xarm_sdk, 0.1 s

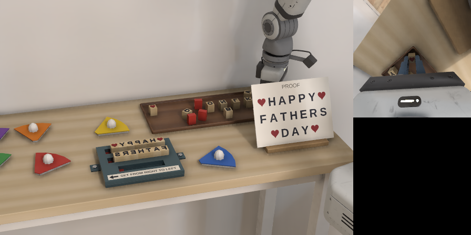R 544 40 29, 0 0 -100, -65 76 0, 17. Base. Camera -492 886 743, 76 -41 -50, -47 -88 1
arm.set_servo_cartesian([544.2, 39.6, 29.4, -179.8, -0.1, -139.7])
arm.set_gripper_position(129)
base.move(0.0, 0.0, 0.0)

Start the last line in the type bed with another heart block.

arm.set_servo_cartesian([545.0, 40.5, 52.5, -179.7, -0.1, -139.2])
arm.set_gripper_position(0)
base.move(-0.2, 0.0, 0.0)
